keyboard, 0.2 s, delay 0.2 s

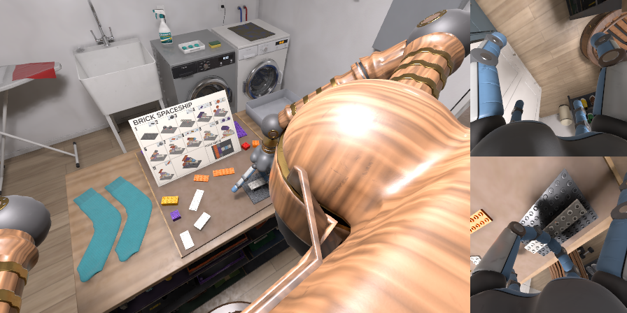R 125 747 541, 0 100 0, 47 0 -88, 0, tips 0 -9 163, 146 0 158, 0 10 163, -144 0 159. L -705 601 -107, 0 100 0, 65 0 76, 195, tips 0 110 179, 110 0 179, 0 -110 179, -110 0 179. Base. Head -50 48. Camera 1668, 0 75 66, 100 0 0

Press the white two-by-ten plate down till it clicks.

R> d1 f8 thumb 0 2 0 index -7 0 6 middle 0 -2 -1 ring 8 0 6
